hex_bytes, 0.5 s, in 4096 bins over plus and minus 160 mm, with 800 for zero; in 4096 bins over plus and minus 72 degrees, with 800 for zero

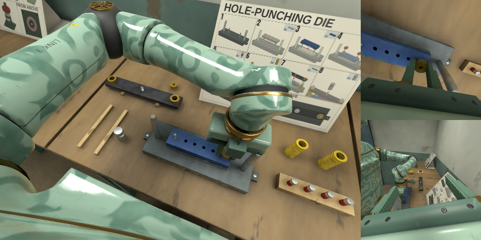R 382 100 177, -91 9 40, 35 -30 89, 110. L 112 393 163, 0 100 -1, 96 0 -28, 25. Base. Camera 1330, 0 84 55, 100 0 0

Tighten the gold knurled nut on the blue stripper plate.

800800800800800800000804801804804802E8CD15800800800
